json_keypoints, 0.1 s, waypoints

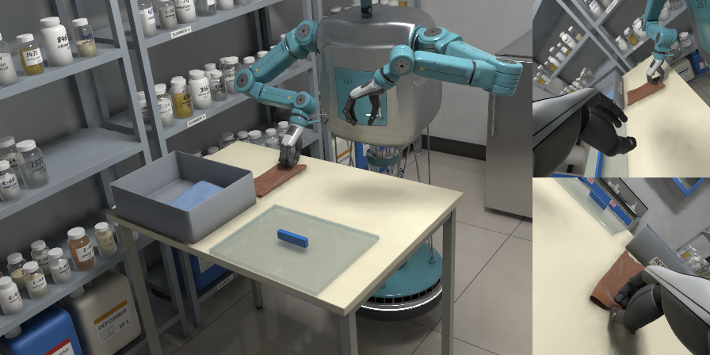R 326 -173 13, 8 0 -100, 100 -2 8, 11, tips 16 37 121, 20 61 123, 5 65 124. L 401 175 263, 3 -8 -100, -33 94 -9, 30, tips 15 -24 125, 21 -69 126, 4 -69 126. Base. Camera 1858 1116 953, -66 -61 -44, -63 77 -12
{"right": {"points": [316.1, -172.8, 132.9, 310.6, -172.5, 12.0, 341.8, -173.1, 14.6], "thumb": [16.0, 36.7, 121.2], "index": [20.4, 61.1, 123.0], "middle": [4.6, 64.9, 123.6]}, "left": {"points": [397.9, 184.8, 382.0, 393.0, 198.3, 260.3, 409.6, 151.3, 264.7], "thumb": [15.4, -24.2, 124.6], "index": [20.8, -69.4, 125.7], "middle": [4.2, -69.2, 125.6]}, "base": [0.0, 0.0, 0.000]}

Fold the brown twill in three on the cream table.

{"right": {"points": [316.3, -172.8, 131.6, 319.2, -173.0, 11.2, 339.1, -173.3, 13.4], "thumb": [17.4, 51.7, 115.6], "index": [20.4, 50.4, 120.0], "middle": [4.5, 57.6, 121.9]}, "left": {"points": [397.9, 184.7, 382.2, 393.2, 198.4, 260.4, 409.5, 151.1, 264.8], "thumb": [14.8, -26.0, 124.5], "index": [20.8, -68.6, 125.7], "middle": [4.2, -68.6, 125.5]}, "base": [0.5, -0.6, 0.000]}
